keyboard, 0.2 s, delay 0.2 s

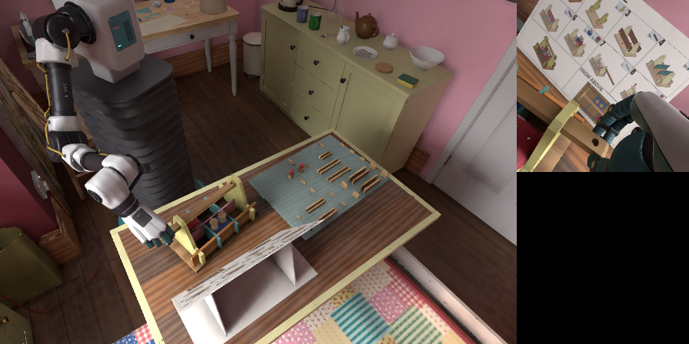R -251 798 471, 8 99 13, 82 1 -58, 18, tips 15 30 124, 24 65 126, 6 63 126, -10 40 66, -21 39 60. Base. Camera 966, 2 74 67, 100 -3 0

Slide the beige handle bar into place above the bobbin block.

> d8 w8 x16 middle 0 -1 0 ring 0 0 -2 little 0 1 -2
